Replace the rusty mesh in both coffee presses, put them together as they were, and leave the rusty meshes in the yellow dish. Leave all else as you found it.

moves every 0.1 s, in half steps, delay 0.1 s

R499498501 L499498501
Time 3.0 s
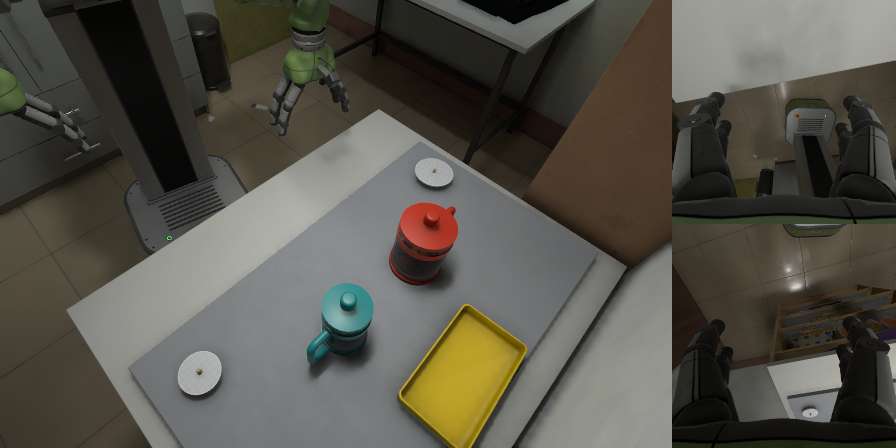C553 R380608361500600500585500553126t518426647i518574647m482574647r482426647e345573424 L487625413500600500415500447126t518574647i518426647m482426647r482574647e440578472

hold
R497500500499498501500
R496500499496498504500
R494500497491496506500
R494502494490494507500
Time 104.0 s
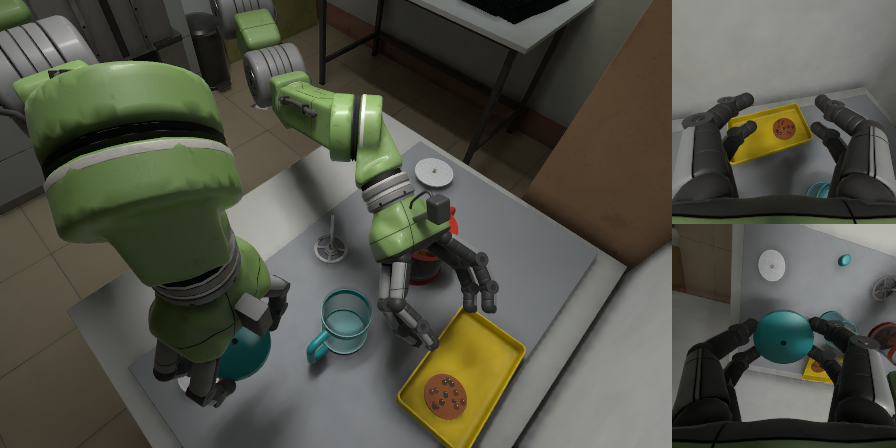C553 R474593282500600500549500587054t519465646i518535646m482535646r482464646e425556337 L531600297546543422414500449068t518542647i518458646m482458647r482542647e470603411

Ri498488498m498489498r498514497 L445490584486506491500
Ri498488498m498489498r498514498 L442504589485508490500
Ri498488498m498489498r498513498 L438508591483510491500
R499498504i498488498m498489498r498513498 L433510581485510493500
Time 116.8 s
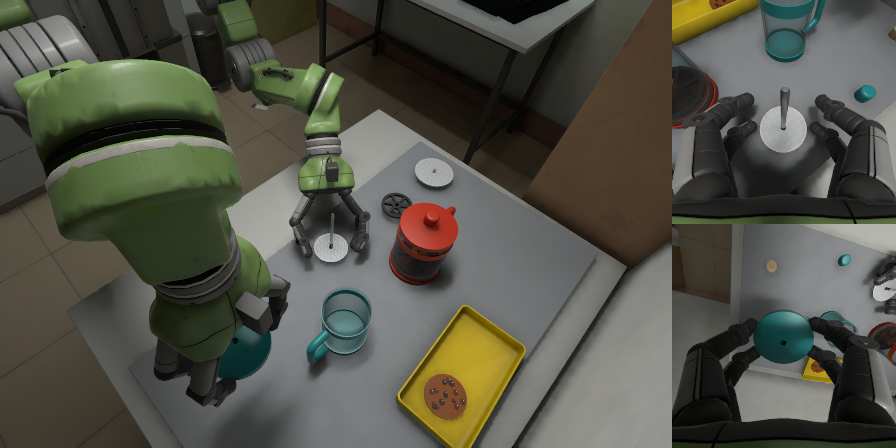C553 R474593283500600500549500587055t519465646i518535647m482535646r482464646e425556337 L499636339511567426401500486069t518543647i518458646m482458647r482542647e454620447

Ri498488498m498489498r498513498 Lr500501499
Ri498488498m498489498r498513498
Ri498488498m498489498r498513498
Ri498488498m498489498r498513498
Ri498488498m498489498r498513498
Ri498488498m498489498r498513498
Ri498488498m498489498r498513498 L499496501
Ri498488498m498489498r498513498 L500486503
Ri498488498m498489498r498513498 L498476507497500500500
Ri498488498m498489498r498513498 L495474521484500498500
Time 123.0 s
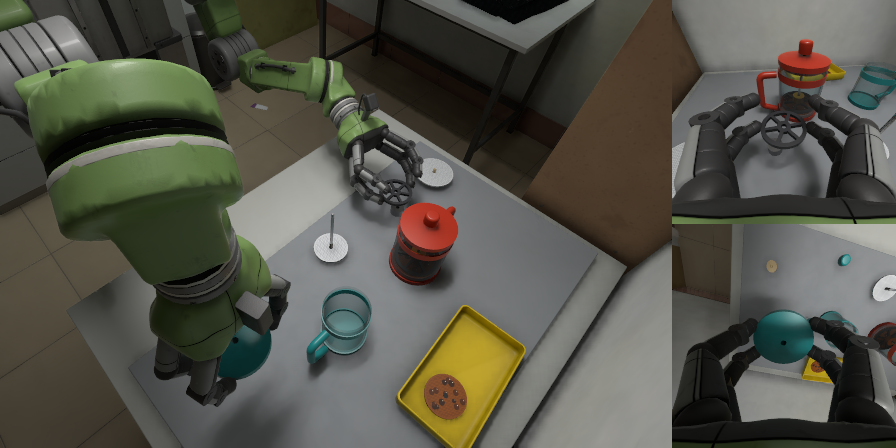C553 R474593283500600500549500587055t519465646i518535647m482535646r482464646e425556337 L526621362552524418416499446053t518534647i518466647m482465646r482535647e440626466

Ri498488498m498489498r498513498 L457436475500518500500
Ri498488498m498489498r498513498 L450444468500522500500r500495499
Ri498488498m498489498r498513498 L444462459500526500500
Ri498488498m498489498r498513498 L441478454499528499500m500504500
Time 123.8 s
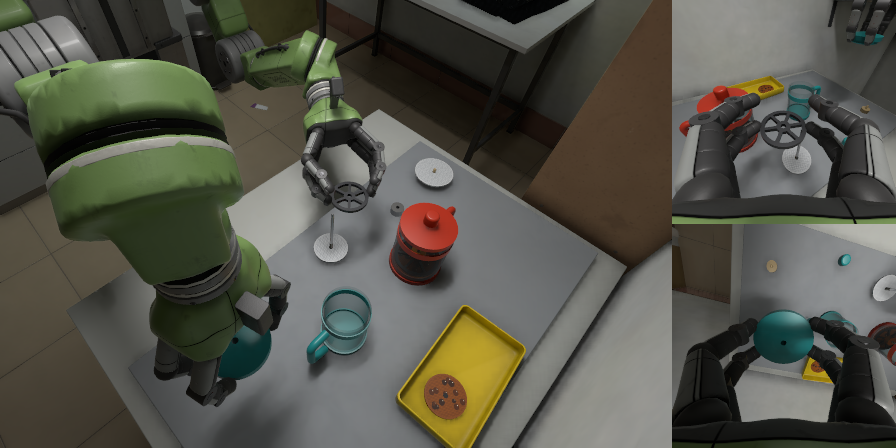C553 R474593283500600500549500587055t519465646i518535647m482535646r482464646e425556337 L502606344520524405402500479053t518534647i518466647m482465647r482535647e447623459

Ri498488498m498489498r498513498 L473510481500514500500
Ri498488498m498489498r498513498 L487516493m500506499r500495499
Ri498488498m498489498r498513498
Ri498488498m498489498r498513498
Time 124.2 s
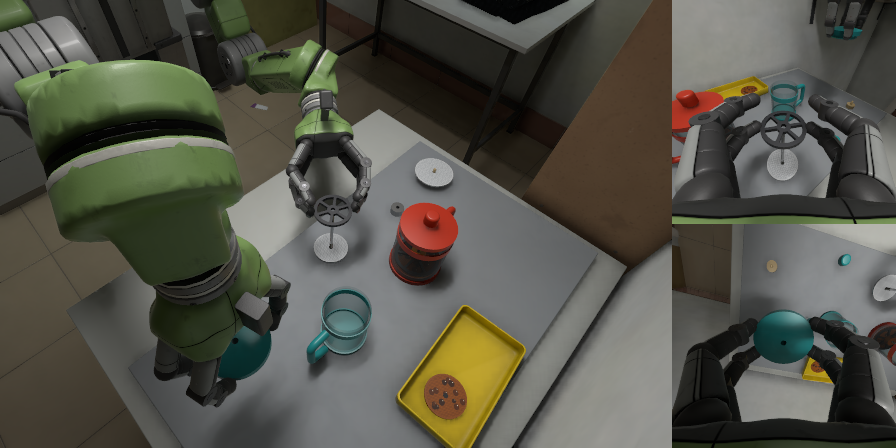C553 R474593283500600500549500587055t519465646i518535647m482535646r482464646e425556337 L499609341514524404401500485053t518534647i518466647m482465647r482535647e447624458

Ri498488498m498489498r498513498 L500500503
Ri498488498m498489498r498513498
Ri498488498m498489498r498513498
Ri498488498m498489498r498513498
Ri498488498m498489498r498513498 L497504503500502500500
Ri498488498m498489498r498513498 L497508503m500506499
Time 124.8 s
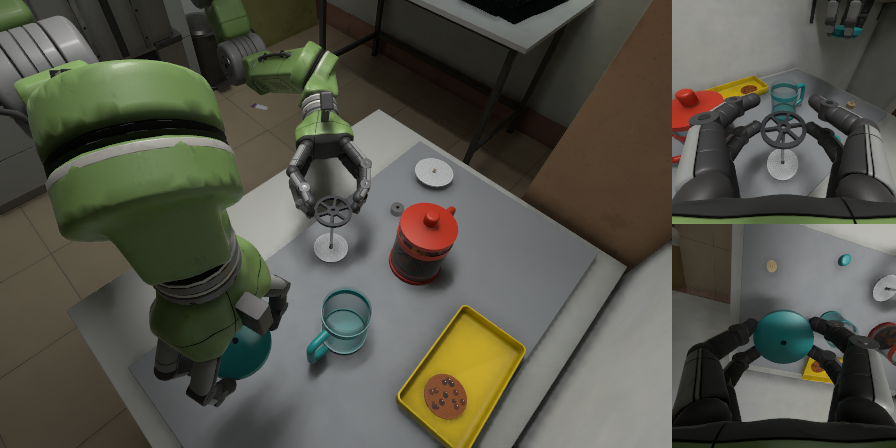C553 R474593283500600500549500587055t519465646i518535647m482535646r482464646e425556337 L499609341514524404401500486053t518534647i518466647m482465647r482535647e447624458

Ri498488498m498489498r498513498 L499508501
Ri498488498m498489498r498513498 L499508501
Ri498488498m498489498r498513498 L499506501r500494499
Ri498488498m498489498r498513498 L500506503
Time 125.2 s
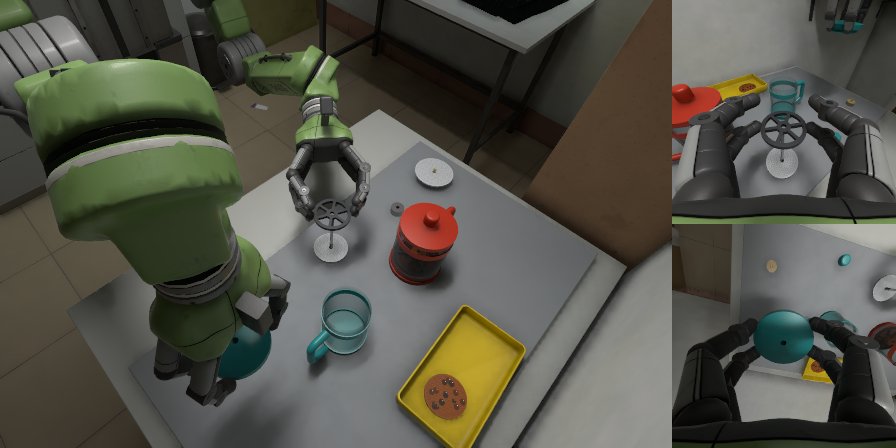C553 R474593283500600500549500587055t519465646i518535647m482535646r482464646e425556337 L499611341513524404401500486053t518534647i518466647m482465646r482535647e447624459

Ri498488498m498489498r498513498
Ri498488498m498489498r498513498 Lm500506500
Ri498488498m498489498r498513498
Ri498488498m498489498r498513498
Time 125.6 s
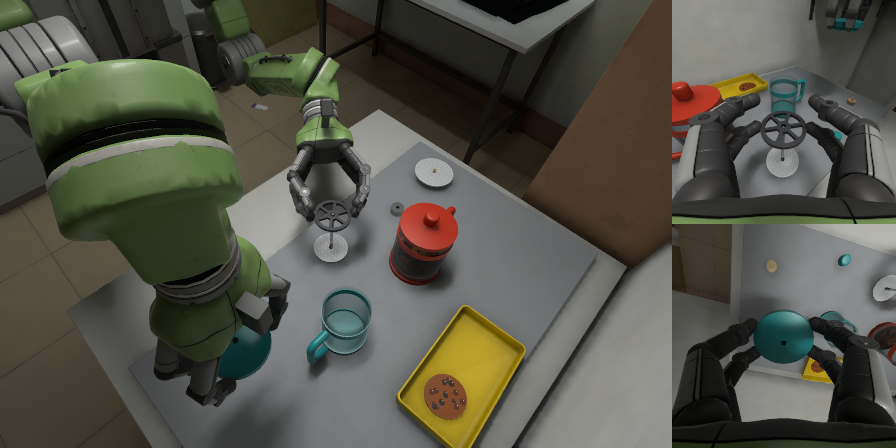C553 R474593283500600500549500587055t519465646i518535647m482535646r482464646e425556337 L499612341513524404401500486053t518534647i518466647m482465647r482535647e447625459

Ri498488498m498489498r498513498 Lm500507499
Ri498488498m498489498r498513498 L499502501
Ri498488498m498489498r498513498 L497514503r500494499
Ri498488498m498489498r498513498 L497528503
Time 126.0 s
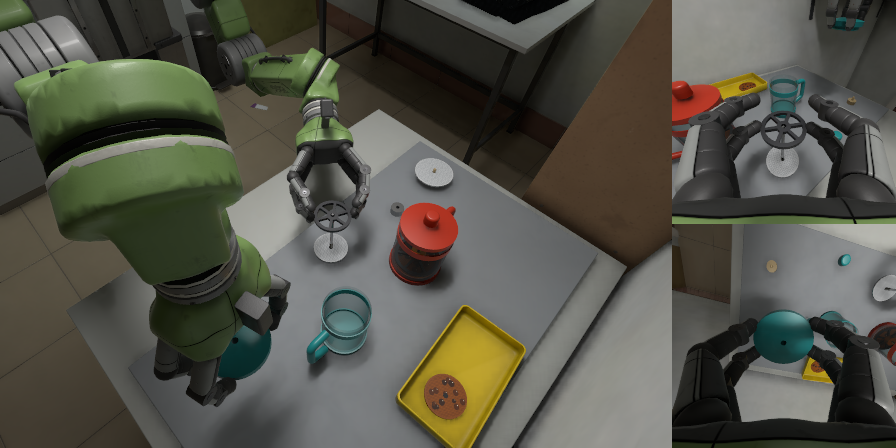C553 R474593283500600500549500587055t519465646i518535647m482535646r482464646e425556337 L499612341513524404401500486053t518534647i518466647m482465647r482535647e447625459

Ri498488498m498489498r498513498 L499542501
Ri498488498m498489498r498513498 L499550501
Ri498488498m498489498r498513498 L499554501
Ri498488498m498489498r498513498 L499552501
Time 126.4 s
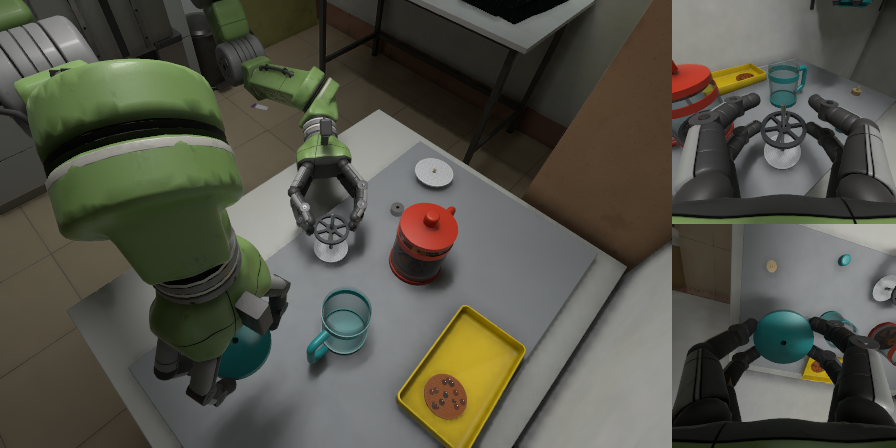C553 R474593283500600500549500587055t519465646i518535647m482535646r482464646e425556337 L499624341513524404401500486053t518534647i518466647m482465647r482535647e445627462

Ri498488498m498489498r498513498 L499546501r500493499
Ri498488498m498489498r498513498 L499536501m500507498
Ri498488498m498489498r498513498 L499528501
Ri498488498m498489498r498513498 L497520503
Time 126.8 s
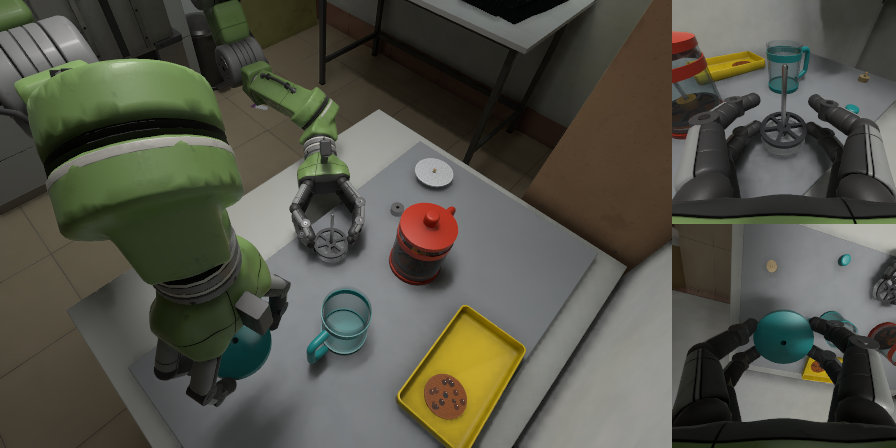C553 R474593283500600500549500587055t519465646i518535647m482535646r482464646e425556337 L499632341513524404401500486053t518534647i518466647m482466647r482535647e444628463

Ri498488498m498489498r498513498 L499508501
Ri498488498m498489498r498513498 L499502501
Ri498488498m498489498r498513498 Lm500507499
Ri498488498m498489498r498513498
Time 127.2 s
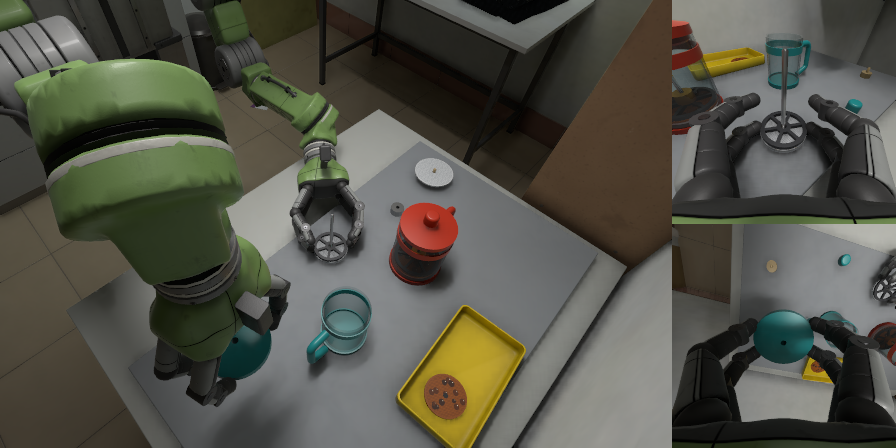C553 R474593283500600500549500587055t519465646i518535647m482535646r482464646e425556337 L498634341513524404401500486053t518534647i518466647m482466646r482535647e444629463

Ri498488498m498489498r498513498 Lt500503500i500497500m500504500r500496499
Ri498488498m498489498r498513498 Lt500508500i500491500m500497500r500503500
Ri498488498m498489498r498513498 Lt500513500i500487500m500491500r500510500
Ri498488498m498489498r498513498 Lt500510500m500489500r500511500
Ri498488498m498489498r498513498 Lm500490500r500510500
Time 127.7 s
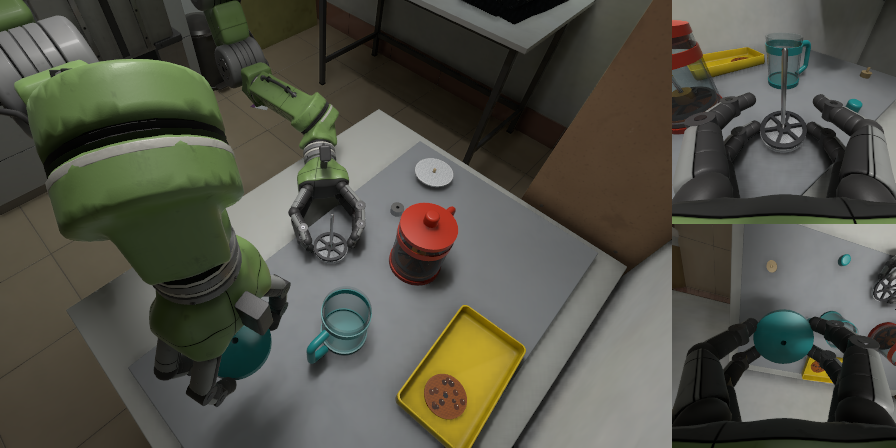C553 R474593283500600500549500587055t519465646i518535647m482535646r482464646e425556337 L498634341513524404401500486072t518544647i518456647m482461646r482540647e444629463

Ri498488497m498489498r498513498
Ri498488497m498489498r498513498
Ri498488498m498489498r498513498
Ri498488498m498489498r498513498
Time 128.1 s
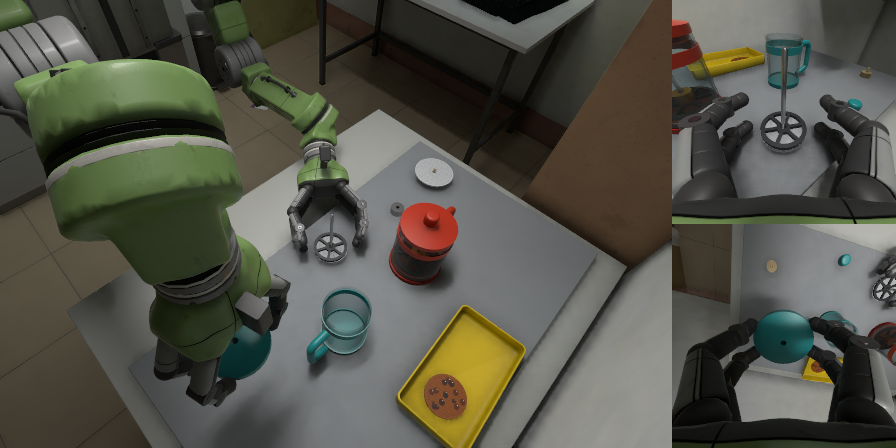C553 R474593283500600500549500587054t519465646i518535646m482535646r482464646e425556337 L498634341513524404401500486079t518547647i518453647m482453646r482547647e444629463

Ri498488498m498489498r498513498
Ri498488498m498489498r498513498
Ri498488498m498489498r498513498 L500496503t500497500i500503500m500503500r500497500
Ri498488498m498489498r498513498 L499484504t500491500i500509500m500509500r500492500
Ri498488498m498489498r498513498 L497474508500498500500t500488500i500512500m500513500r500488500
Ri498488498m498489498r498513498 L494474525500496500500t500489500i500512500m500512500r500488500
Ri498488498m498489498r498513498 L491478545500494500500t500488500i500512500m500512500r500488500
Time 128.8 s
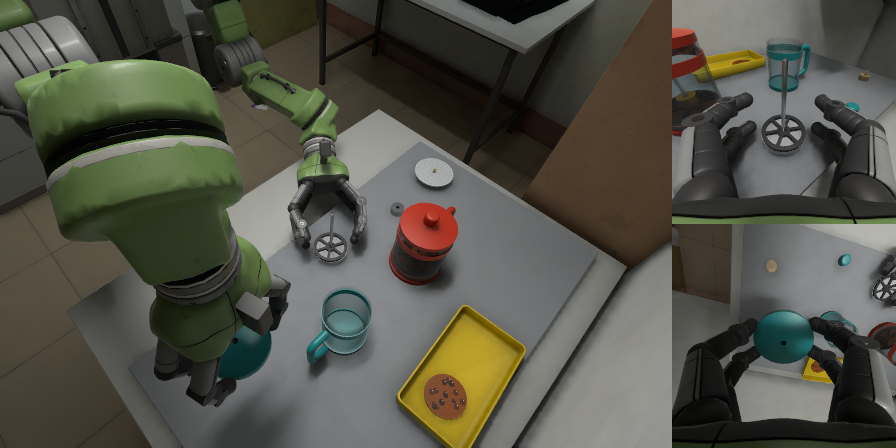C553 R474593283500600500549500587054t519465646i518535646m482535646r482464646e425556337 L498630342514524404401500485060t518538647i518461647m482462646r482539647e442628465

Ri498488498m498489498r498513498 L495480558500492500500t500496499i500505499m500505499r500495499
Ri498488498m498489498r498513498 L505482562499488501500t500485496i500522494m500522494r500478494
Ri498488498m498489498r498513498 L529492553499482501500t500497500i500503500m500503500r500497500
Ri498488498m498489498r498513498 L553498541499476499500t500492498i500511498m500511498r500489498
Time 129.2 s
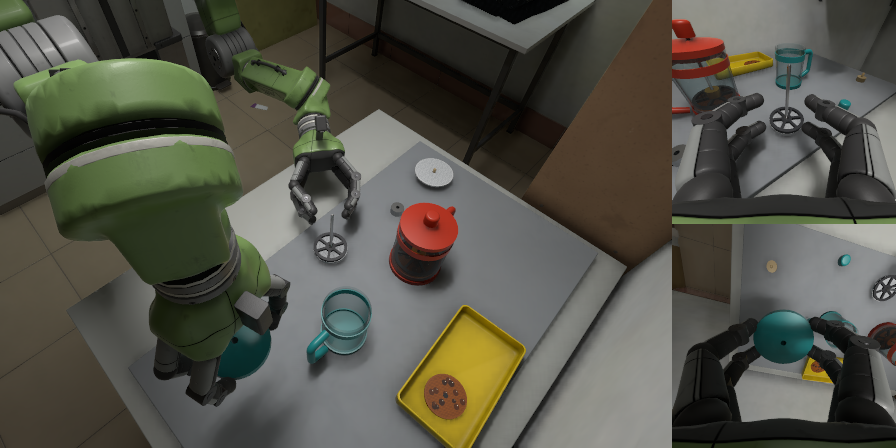C553 R474593283500600500549500587054t519465646i518535646m482535646r482464646e425556337 L499627355522524405403499478031t518525645i518477644m482478644r482523644e436626472

Ri498488498m498489498r498513498 L570502532499470499500t500504502i500494503m500493503r500506503
Ri498488498m498489498r498513498 L577504531500468500500
Ri498488498m498489498r498513498 L579504533500468500500
Ri498488498m498489498r498513498 L574502534500468500500
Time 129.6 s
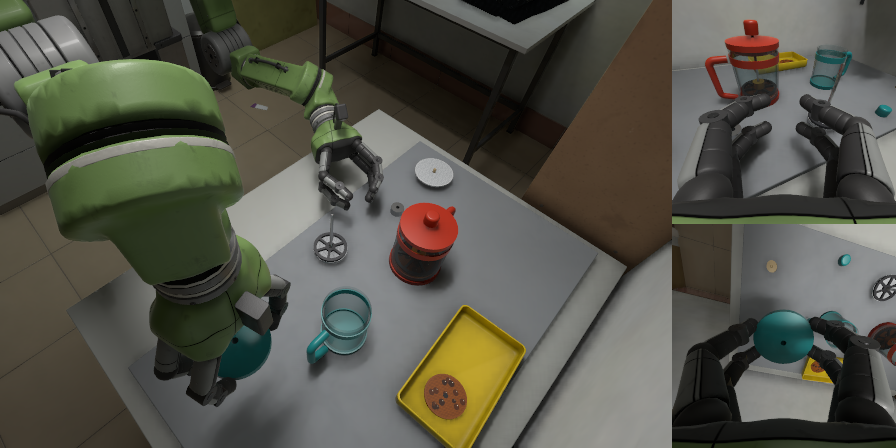C553 R474593283500600500549500587054t519465646i518535646m482535646r482464646e425556337 L513628361539524411408500460034t518526646i518476646m482476646r482525646e435626472

Ri498488498m498489498r498513498 L557502528500474500500
Ri498488498m498489498r498513498 L541500519500482500500
Ri498488498m498489498r498513498 L521500510
Ri498488498m498489498r498513498 L506500503501496499500
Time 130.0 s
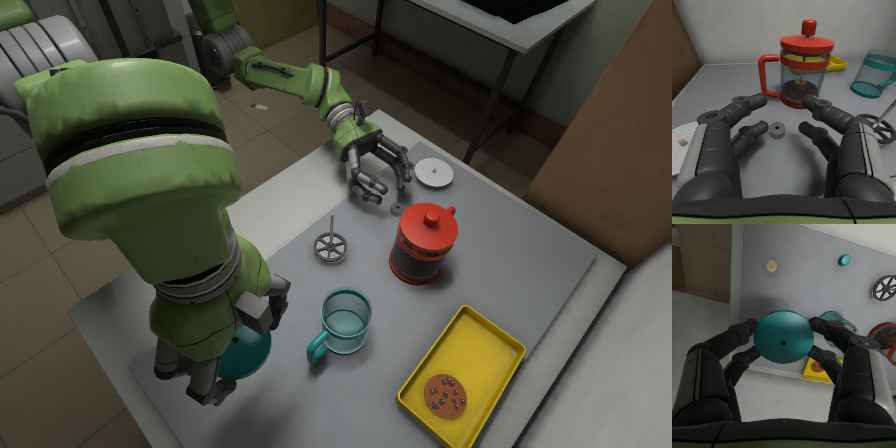C553 R474593283500600500549500587054t519465646i518535646m482535646r482464646e425556337 L527628367555524420418499443038t518527647i518473647m482473647r482527647e437625469

Ri498488498m498489498r498513498
Ri498488498m498489498r498513498 L499498501
Ri498488498m498489498r498513498 L499500501t500498500i500502500m500502500r500498500
Ri498488498m498489498r498513498 L501508499t500494499i500508498m500508498r500491498
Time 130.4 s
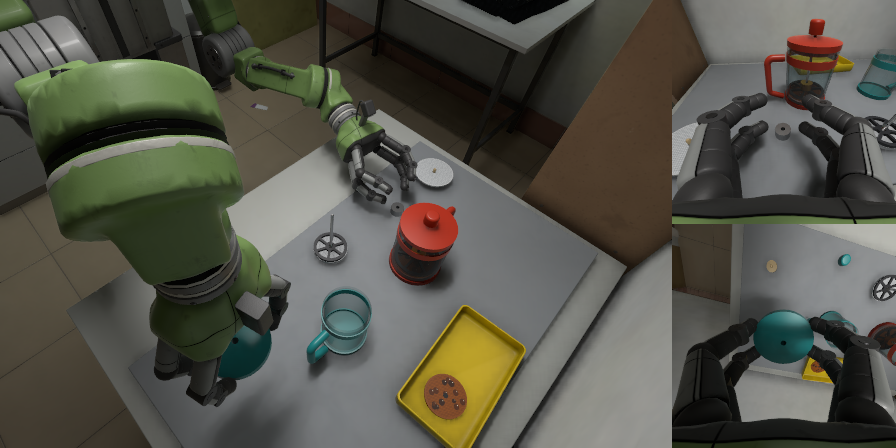C553 R474593283500600500549500587054t519465646i518535646m482535646r482464646e425556337 L527628367556524421418500442038t518527647i518473647m482473647r482527647e437625469

Ri498488498m498489498r498513498 L504516493t500498500i500502500m500502500r500498500
Ri498488498m498489498r498513498 L507522490
Ri498488498m498489498r498513498 L507526490i500497501
Ri498488498m498489498r498513498 L506524492
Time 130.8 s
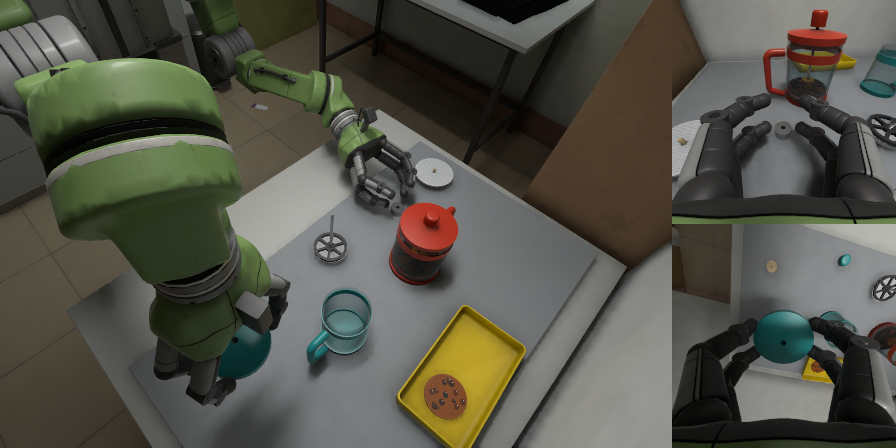C553 R474593283500600500549500587054t519465646i518535646m482535646r482464646e425556337 L529632366556524421418500442031t518524646i518477646m482477646r482523646e438626468

Ri498488498m498489498r498513498 L503520494
Ri498488498m498489498r498513498
Ri498488498m498489498r498513498
Ri498488498m498489498r498513498
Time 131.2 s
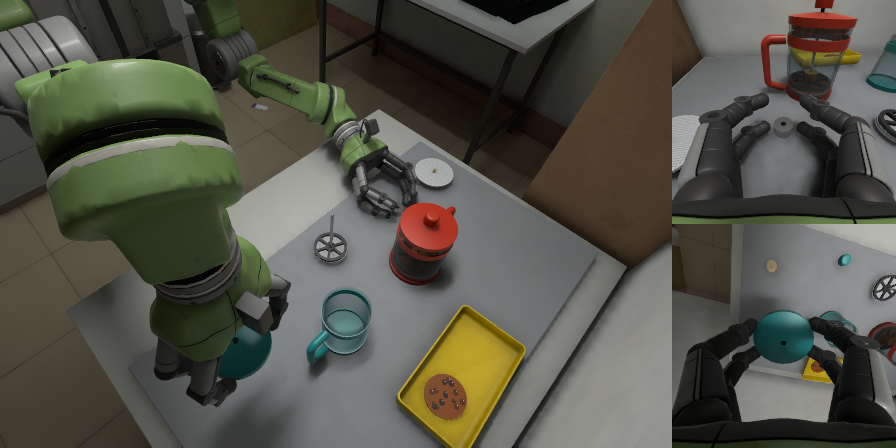C553 R474593283500600500549500587054t519465646i518535646m482535646r482464646e425556337 L530636364556524421418500442033t518524647i518475647m482476646r482524647e439627467

Ri498488498m498489498r498513498
Ri498488498m498489498r498513498 Lt500497500i500503500m500502500r500497500
Ri498488498m498489498r498513498 L500500500t500492500i500505500m500508500r500495500
Ri498488498m498489498r498513498 L500500497t500495500i500505500m500510500r500495500
Ri498488498m498489498r498513498 L500498497t500495500i500505500m500505500r500495500
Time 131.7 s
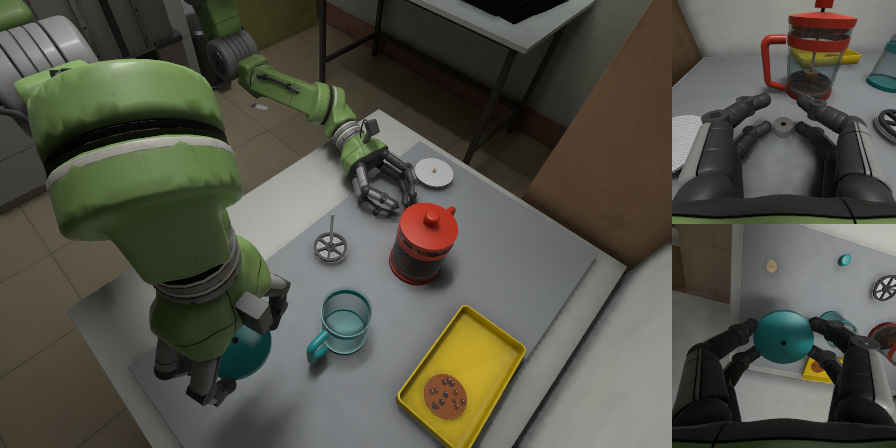C553 R474593283500600500549500587054t519465646i518535646m482535646r482464646e425556337 L530636364556524421418500442023t518519647i518479647m482481647r482520647e439627467

Ri498488498m498489498r498513498 L500498500t500496500i500505500m500504500r500495500
Ri498488498m498489498r498513498 Lt500498500i500503500m500501500r500499500
Ri498488498m498489498r498513498 Lt500498499i500504498m500507498r500494498
Ri498488498m498489498r498513498
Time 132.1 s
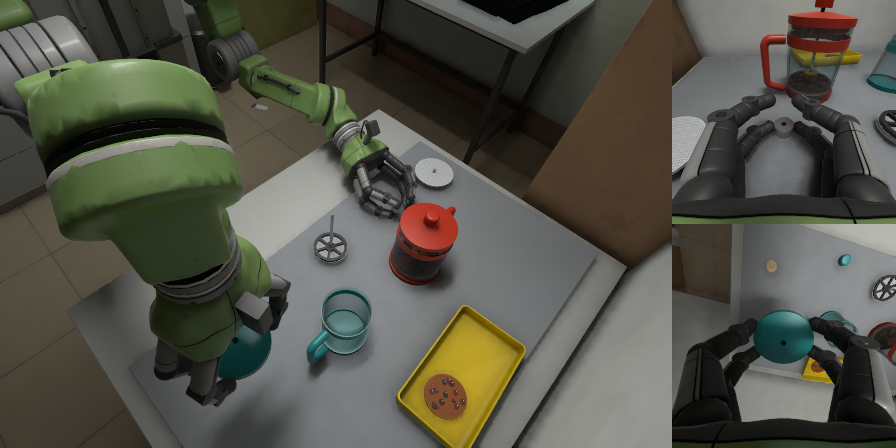C553 R474593283500600500549500587054t519465646i518535646m482535646r482464646e425556337 L530636363556524421418500442017t518516647i518483647m482482647r482519647e440627467

Ri498488498m498489498r498513498 Lt500497499i500504499m500508498r500493498
Ri498488498m498489498r498513498 Lm500508498r500493498
Ri498488498m498489498r498513498 Li500502500
Ri498488498m498489498r498513498
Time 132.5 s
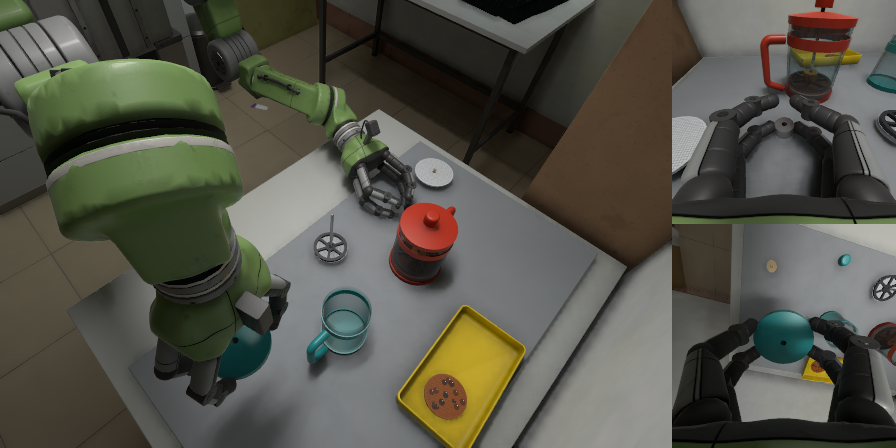C553 R474593283500600500549500587054t519465646i518535646m482535646r482464646e425556337 L530636363556524421418500442010t518513645i518487645m482483647r482519647e440627467

Ri498488498m498489498r498513498
Ri498488498m498489498r498513498
Ri498488498m498489498r498513498
Ri498488498m498489498r498513498 L499496501
Ri498488498m498489498r498513498 L499488501
Ri498488498m498489498r498513498 L499476501
Ri498488498m498489498r498513498 L497466503
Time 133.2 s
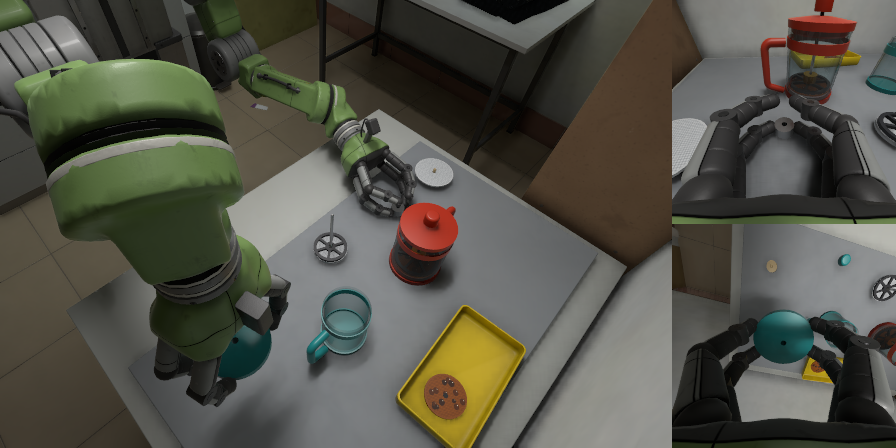C553 R474593283500600500549500587054t519465646i518535646m482535646r482464646e425556337 L530634363556524421418500442009t518513645i518487645m482483647r482519647e440627467

Ri498488498m498489498r498513498 L493462501500502500500
Ri498488498m498489498r498513498 L487454496500506500500
Ri498488498m498488498r498513498 L478444491500508500500
Ri498488498m498488498r498513498 L471434487500510500500
